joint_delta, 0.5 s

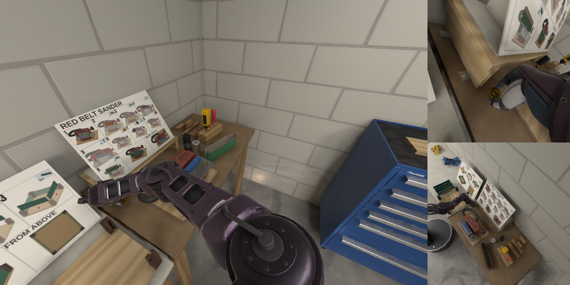R joints 70 21 -98 50 44 -66 106, 645 -215 42, 7 5 -100, 56 -83 0, 12, tips 13 22 104, 12 56 105, 6 37 54, -8 34 48, -18 34 44. Torso joints 723. Base. Head -58 37. Camera 98 -76 659, 42 -68 -60, -85 -53 0

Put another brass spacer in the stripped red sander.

R508510503522502486500488t501516495i503484495m500500500r499501500l500501499 B500500500
